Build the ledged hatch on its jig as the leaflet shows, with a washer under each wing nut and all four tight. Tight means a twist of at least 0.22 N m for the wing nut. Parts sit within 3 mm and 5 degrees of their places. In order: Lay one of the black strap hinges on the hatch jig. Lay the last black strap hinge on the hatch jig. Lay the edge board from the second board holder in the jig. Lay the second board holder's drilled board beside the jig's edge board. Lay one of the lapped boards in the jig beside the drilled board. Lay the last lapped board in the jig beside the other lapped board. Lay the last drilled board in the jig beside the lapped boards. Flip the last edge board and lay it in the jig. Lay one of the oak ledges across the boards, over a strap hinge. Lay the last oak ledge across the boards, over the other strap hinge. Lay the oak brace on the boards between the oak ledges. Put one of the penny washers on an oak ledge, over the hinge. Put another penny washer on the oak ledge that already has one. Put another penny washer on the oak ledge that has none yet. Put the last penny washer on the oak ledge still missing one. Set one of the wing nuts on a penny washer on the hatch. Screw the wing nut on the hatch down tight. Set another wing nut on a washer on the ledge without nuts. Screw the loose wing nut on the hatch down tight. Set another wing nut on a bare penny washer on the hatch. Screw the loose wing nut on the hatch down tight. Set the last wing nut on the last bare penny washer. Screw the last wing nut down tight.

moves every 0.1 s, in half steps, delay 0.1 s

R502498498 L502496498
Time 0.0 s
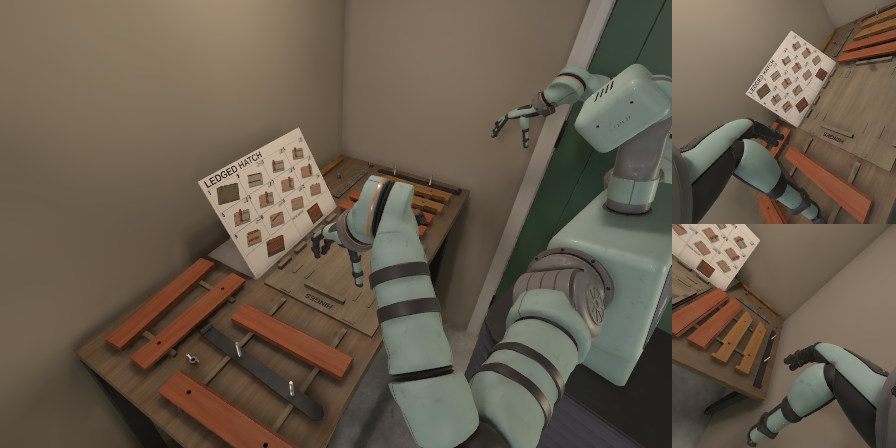C537 R633608497500600500435500576081t513490603i518589604m503590605e721577471 L504608360500600500565500424081t513510603i518411604m503410605e536602281

R502496486500496500500 L515496508500504500500
R502492468500488500500 L533492525500508500500
R503488450500480500500 L553488541500514500500
R503486432500474500500 L569486556500520500500
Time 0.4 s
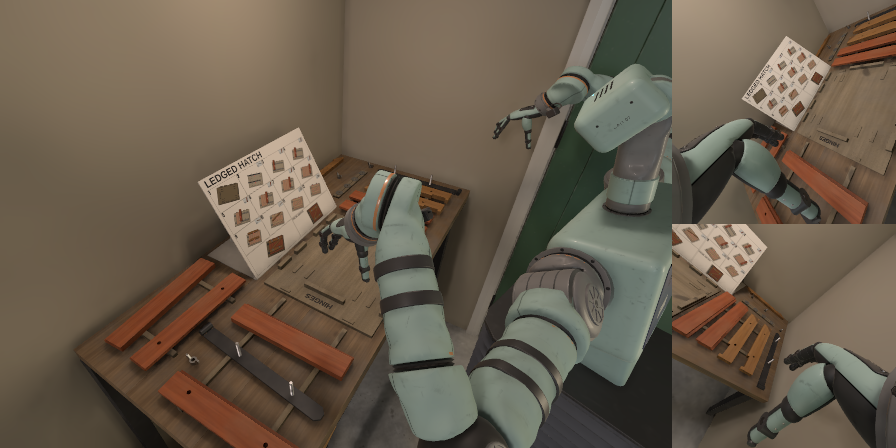C537 R633607492500600500430500571081t513490603i518589604m503590605e722576470 L509607364500600500562500422081t513510603i518411604m503410605e535601282

R502484424500470502500 L576486563500522500500
R502484424500470502500 L578486563502524500500
R501486436498474500500 L576486563502524498500
R500490452498480500500 L576486563502522498500
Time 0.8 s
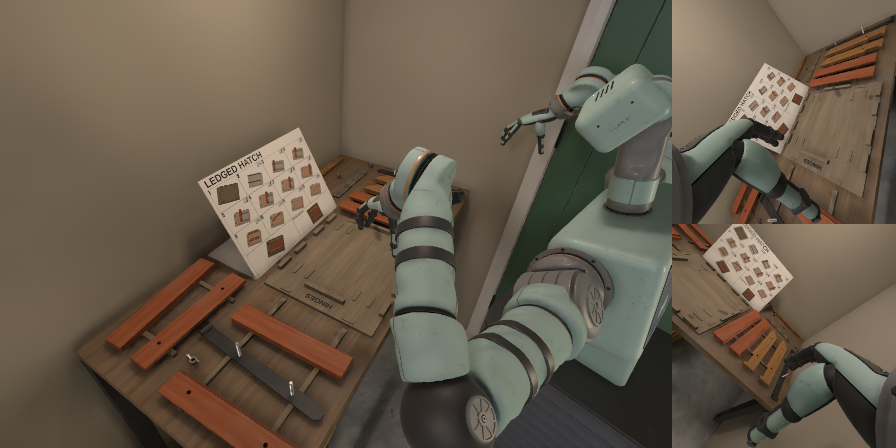C537 R633604476500600501416499555081t513490603i518589604m503590605e726574465 L525605378499600500548500412081t513510603i518411604m503410605e531592289

R502494472 L565488553502518498500
R502496488498496500500 L549492539500514498500
L531494522500510500500
L513496508502504500500
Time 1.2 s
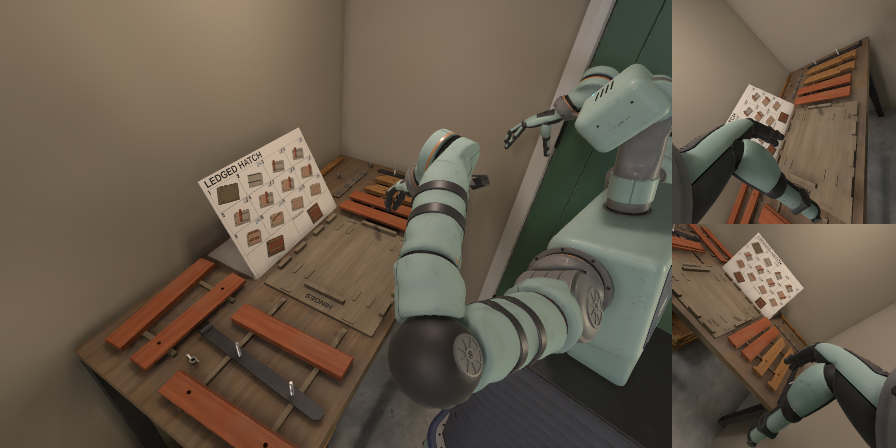C537 R633603471500600501413500549081t513490603i518589604m503590605e726574465 L537603388500600499537499407081t513510603i518411604m503410605e527581298

hold
hold
R502496498
hold
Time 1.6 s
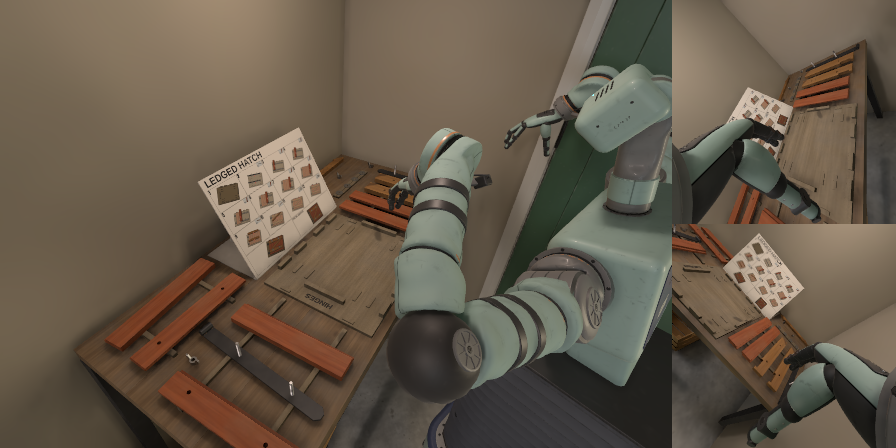C537 R633603471500600500413500549081t513490603i518589604m503590605e726574465 L538603389500600500536500407081t513510603i518411604m503410605e527580299

L502496498
L503494496
hold
L502496498
hold
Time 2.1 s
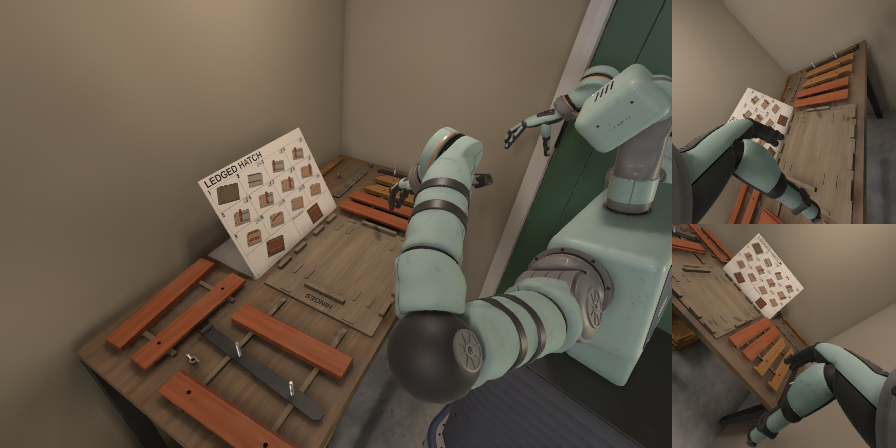C537 R633603471500600500413500549081t513490603i518589604m503590605e726574465 L539603389500600500536500407081t513510603i518411604m503410605e527580299

hold
B501501500
B505506500
B513516500
B521526499
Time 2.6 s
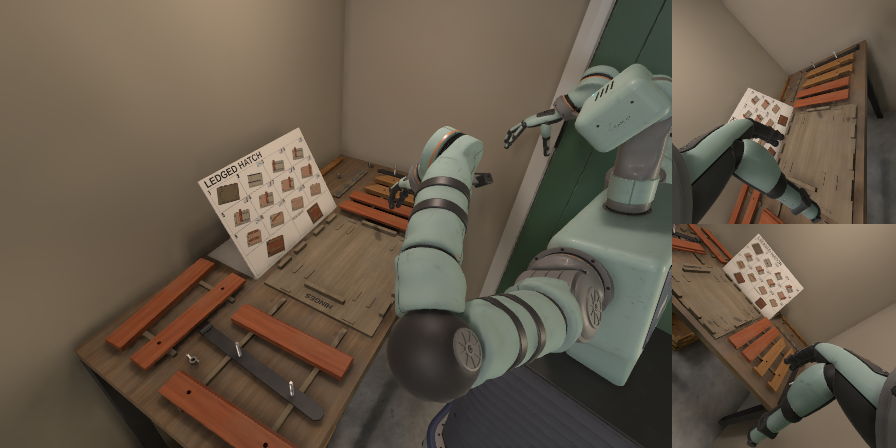C537 R633603471500600500413500549081t513490603i518589604m503590605e725574465 L538603389500600500536500407081t513510603i518411604m503410605e526580299

B528534499
B534540500
B537545499
B538547499
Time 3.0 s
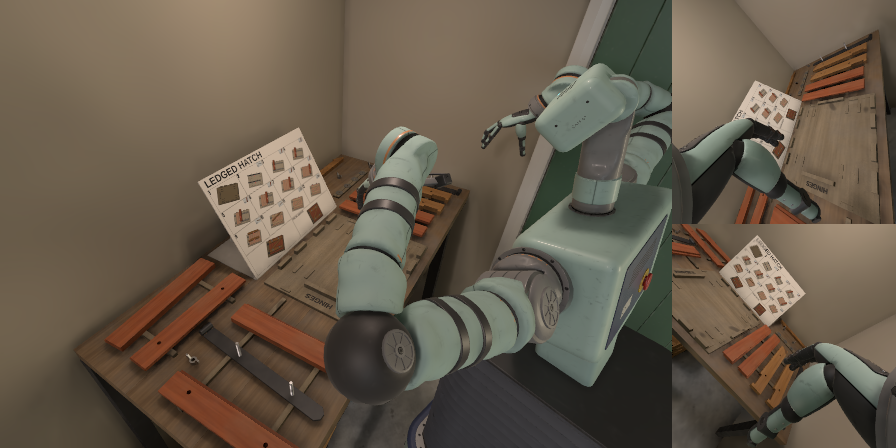C537 R613603471500600500413500549081t513490603i518589604m503590605e706574465 L518603389500600500536500407081t513510603i518411604m503410605e507580298

B538545499
B535542499
B530537500
B523529500
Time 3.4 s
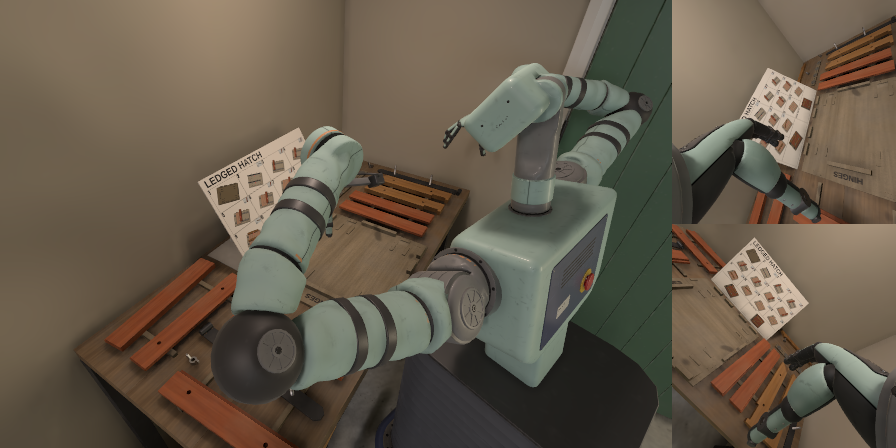C537 R590603470500600500413500549081t513490603i518589604m503590605e681574463 L495603389500600500535500406081t513510603i518411604m503410605e481580299

B516519500
B508509500
hold
hold
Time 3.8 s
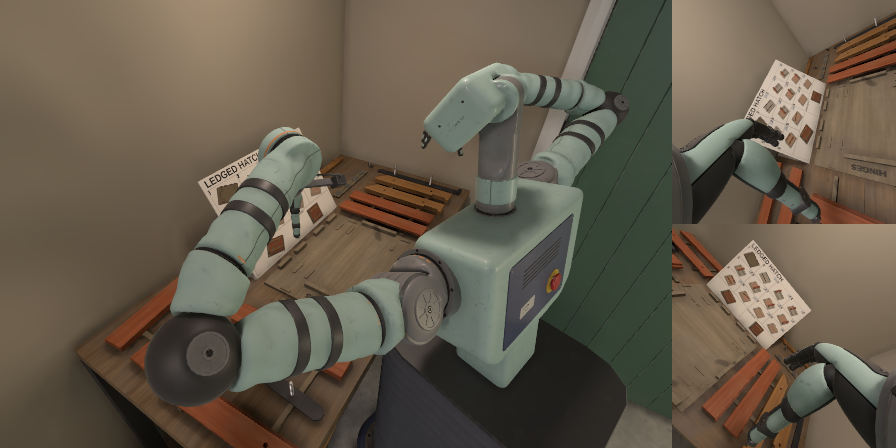C537 R575603470501600500413500549081t513490603i518589604m503590605e670574462 L480603388500600500535500406081t513510603i518411604m503410605e469580298

hold
hold
hold
hold
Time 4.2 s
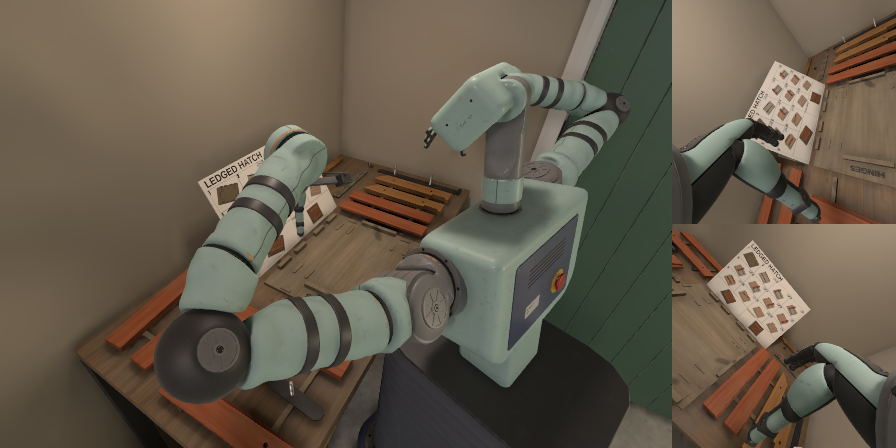C537 R576603470500600500413500549081t513490603i518589604m503590605e669574463 L482603389500600500535500406081t513510603i518411604m503410605e469580298

hold
hold
hold
hold
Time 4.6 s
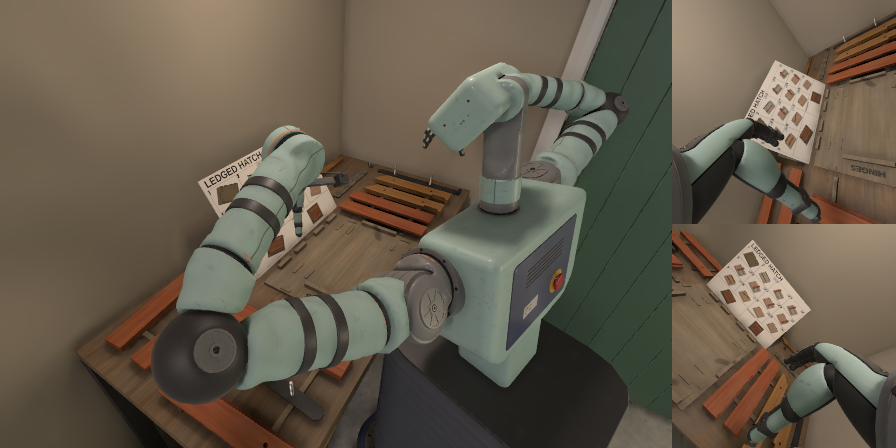C537 R576603470500600500413500549081t513490603i518589604m503590605e669574463 L481603389500600500535500406081t513510603i518411604m503410605e469580298

R498498498498500502500
R495498493494502503500
R492498487485506506500
R485500480474510511500
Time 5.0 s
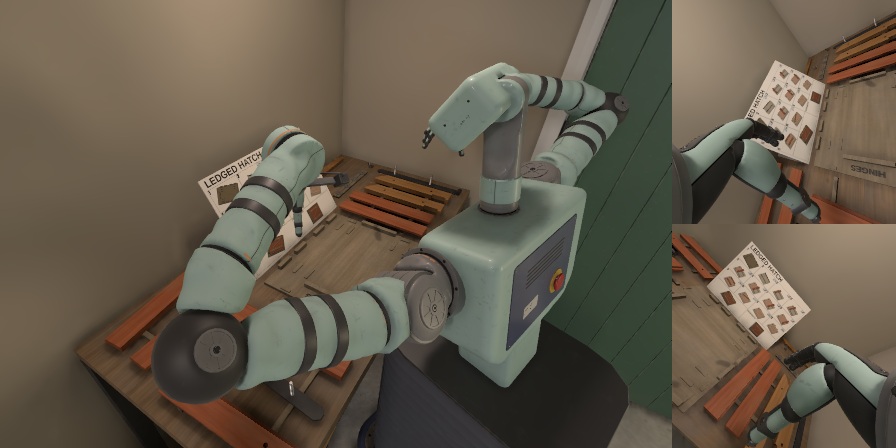C537 R575603470499600498413500550081t513490603i518589604m503590605e669574464 L481603389500600500535500406081t513510603i518411604m503410605e469580298

R477500473464514515500
R472496468453520518500
R466490465445524519500
R461484462435528521500
